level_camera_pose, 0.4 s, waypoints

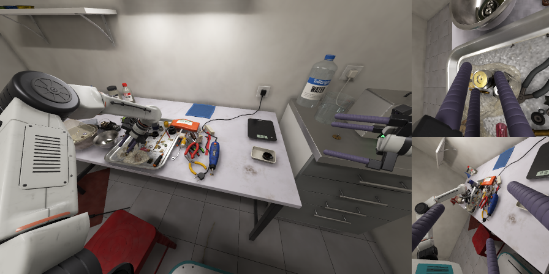R 391 261 327, -74 24 62, 66 13 74, 116. L -437 534 534, -66 70 -26, 8 41 91, 44. Camera 1314, 0 65 76, 100 0 0
R598565332426524562566513574116 L391633384434570474508541591044

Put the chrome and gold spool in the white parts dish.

L387633382433570476507538592042
